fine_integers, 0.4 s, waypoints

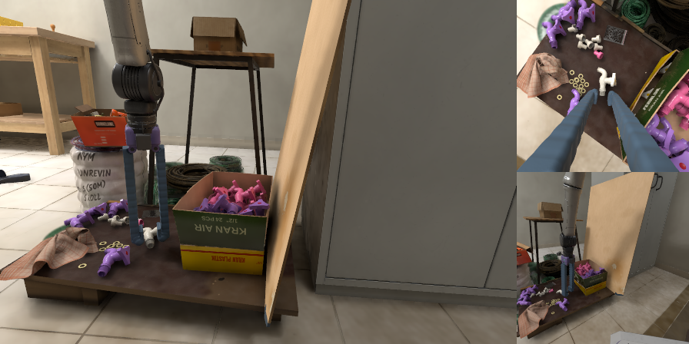R 653 -484 153, 9 -3 -100, -33 -94 0, 34. Camera -67 -225 560, 71 -65 -29, -67 -74 4
65311,-48374,15327,30791,-5243,1480,3432

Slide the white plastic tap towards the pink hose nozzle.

66622,-48399,12279,30943,-4439,1472,3432
